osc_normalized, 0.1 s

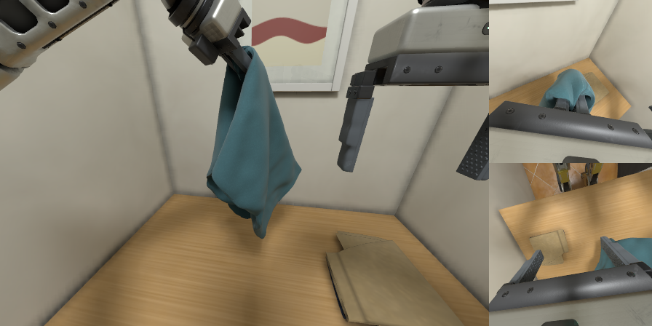R 314 -133 477, 0 0 -100, 0 100 0, 110. L 498 58 578, 61 -55 -58, -67 -74 0, 7. Base. Head 9 23. Camera 132 14 543, 91 14 -39, 15 -99 0

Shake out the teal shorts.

[0.000, 0.000, 0.000, 0.000, 0.000, 0.000, -1.00, 0.000, 0.000, 0.000, 0.000, 0.000, 0.000, 0.87, 0.000, 0.000, 0.000, 0.000, 0.000]
